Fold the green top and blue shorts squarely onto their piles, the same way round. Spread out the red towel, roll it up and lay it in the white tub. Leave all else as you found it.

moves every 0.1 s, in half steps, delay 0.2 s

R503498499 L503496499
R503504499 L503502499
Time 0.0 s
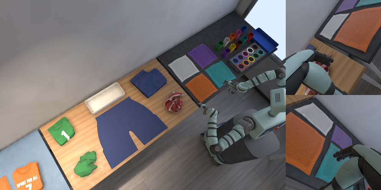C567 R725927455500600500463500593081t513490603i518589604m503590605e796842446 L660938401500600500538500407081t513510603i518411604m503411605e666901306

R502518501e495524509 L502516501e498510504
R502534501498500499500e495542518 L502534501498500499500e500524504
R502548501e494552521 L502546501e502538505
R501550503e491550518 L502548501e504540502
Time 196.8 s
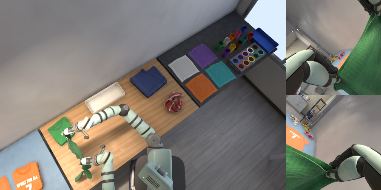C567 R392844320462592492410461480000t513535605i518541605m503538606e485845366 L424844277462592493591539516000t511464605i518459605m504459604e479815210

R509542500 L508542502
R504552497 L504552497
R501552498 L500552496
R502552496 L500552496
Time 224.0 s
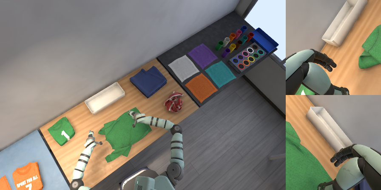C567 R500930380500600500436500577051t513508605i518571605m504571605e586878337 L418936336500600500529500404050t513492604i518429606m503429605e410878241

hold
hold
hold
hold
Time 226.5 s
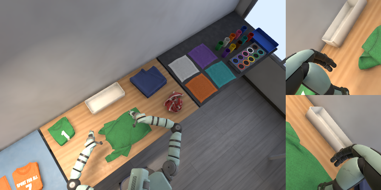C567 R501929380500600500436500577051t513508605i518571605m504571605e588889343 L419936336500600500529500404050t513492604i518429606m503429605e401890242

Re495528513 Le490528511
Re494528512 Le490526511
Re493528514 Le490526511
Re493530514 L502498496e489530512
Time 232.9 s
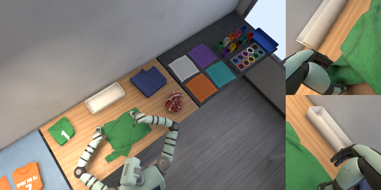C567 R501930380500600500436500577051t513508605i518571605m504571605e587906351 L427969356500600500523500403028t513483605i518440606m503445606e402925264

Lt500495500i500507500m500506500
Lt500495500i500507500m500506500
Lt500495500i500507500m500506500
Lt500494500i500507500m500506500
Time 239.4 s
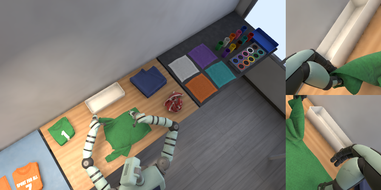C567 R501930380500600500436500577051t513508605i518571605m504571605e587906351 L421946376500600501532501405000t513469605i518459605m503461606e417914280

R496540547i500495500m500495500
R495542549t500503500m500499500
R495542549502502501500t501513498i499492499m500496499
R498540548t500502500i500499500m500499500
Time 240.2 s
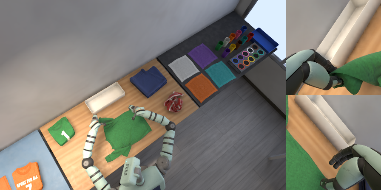C567 R499948400500600499437500578035t513516604i518563605m504564605e582917353 L421946376500600501532501405000t513469605i518459605m503461606e417914280

R498538526
R499538506
R499538497
R500536496
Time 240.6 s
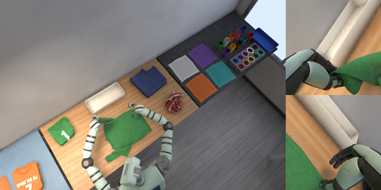C567 R499958409501600500438501579038t513514604i518564605m504565605e578922354 L421946376500600501532501405000t513469605i518459605m503461606e417914280

R500526496
R499518497
R499512497
R500510496
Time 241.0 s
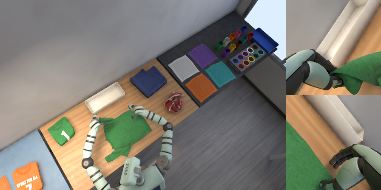C567 R499965409500600500438500579038t513514604i518564605m504565605e578926354 L421946376500600501532501405000t513469605i518459605m503461606e417914280

hold
R501498498
R501496498
hold
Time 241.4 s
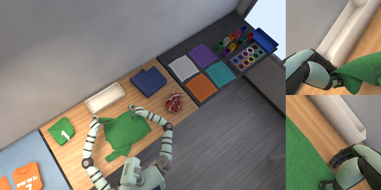C567 R499968409500600500438500579038t513514604i518564605m504565605e578928354 L421946376500600501532501405000t513469605i518459605m503461606e417914280

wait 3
R499494497
hold
hold
R500496496
hold
R501498498
R501500498
R500502496
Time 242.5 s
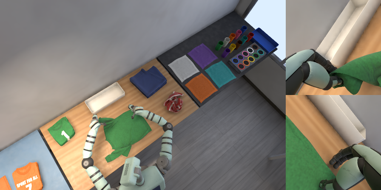C567 R498967408500600500438500579038t513514604i518564605m504565605e578927354 L421946376500600501532501405000t513469605i518459605m503461606e417914280

R500504496
R499504497
R499502497
R501504498
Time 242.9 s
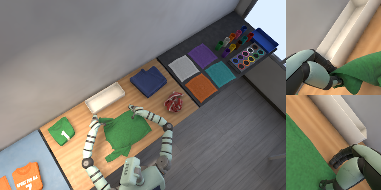C567 R498969408500600500438500579038t513514604i518564605m504565605e578928354 L421946376500600501532501405000t513469605i518459605m503461606e417914280

R501504498
hold
hold
R501504498
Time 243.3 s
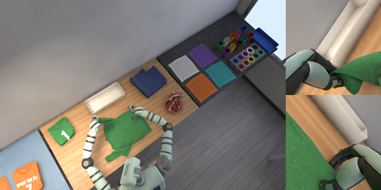C567 R498969408500600500438500579038t513514604i518564605m504565605e578928354 L421946376500600501532501405000t513469605i518459605m503461606e417914280

hold
hold
Rt500500501
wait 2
R501504498t500505500i500496500m500496500
R502502496
Rt500506499i500496500m500496500
R504502497i500496500m500496500
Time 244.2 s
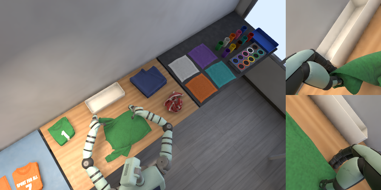C567 R498969408501600500438501579035t512515605i518562605m504563605e578928354 L421946376500600501532501405000t513469605i518459605m503461606e417914280

R503502495t500505500i500496500m500496500
R503502495i500496500m500496500
Rt501504500i500496500m500496500
R503504495t501504500i500496500m500496500
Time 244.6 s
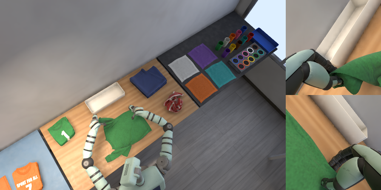C567 R499969408501600500438500579026t512519604i518557605m504558605e579928354 L421946376500600501532501405000t513469605i518459605m503461606e417914280

Rt501505500i500496500m500496500
R503504495i500496500m500496500
Rt501505500i500496500m500496500
R502506496t501505500i500496500m500495500
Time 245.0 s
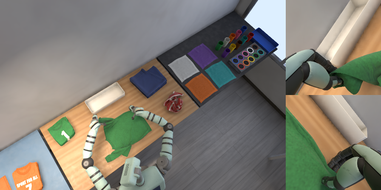C567 R499969407500600500438500579019t512522605i518553605m504553605e580928354 L421946376500600501532501405000t512469605i518459605m503461606e417914280

R503506495t501505500i500496500m500495500
Rt501506500i500495500m500495500
R504506497t501506500i500495500m500495500
R504506497t501501500i500495500m500495500
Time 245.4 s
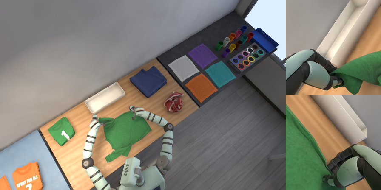C567 R500969406501600500438500579010t512526605i518549605m504548605e580928354 L421946376500600501532501405000t512469605i518459605m503461606e417914280

Ri500494500m500495500
Ri500494499m500495500
R502506496i500494499m500495500
R502506496t501509498i499495498m500497498
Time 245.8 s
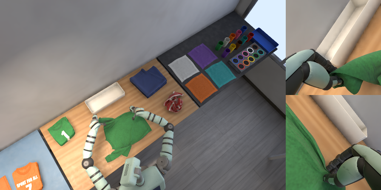C567 R500969406500600500438500579004t512527605i518544606m504543606e581928354 L421946376500600501532501405000t512469605i518459605m503461606e417914280

Rt503523492i498487494m500493496
Rt505535483i497479489m501489493
Rt506537479i497477486m501487491
Ri497476486
Rt506537479m502486491
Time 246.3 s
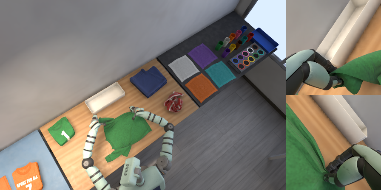C567 R500969406500600500438500579000t512529605i518541605m503541606e581928354 L421946376500600501532501405000t512469605i518459605m503461606e417914280

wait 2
Ri497476485
Rm502485491
R503504499502500501500 L509490500
R504500497 L521480504498502499500
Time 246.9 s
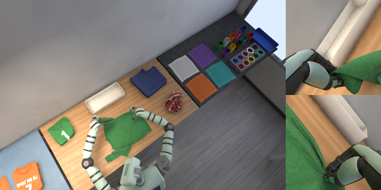C567 R500969406500600500438500579000t512529604i518541605m503542606e581928354 L421946376500600501532501405000t512469605i518459605m503461606e417914280

R504496497503502504500 L529472505
R504494497 L531472505500504500500
R503492495504500502500 L530472504
R501490494504500502500 L530470504500504500500
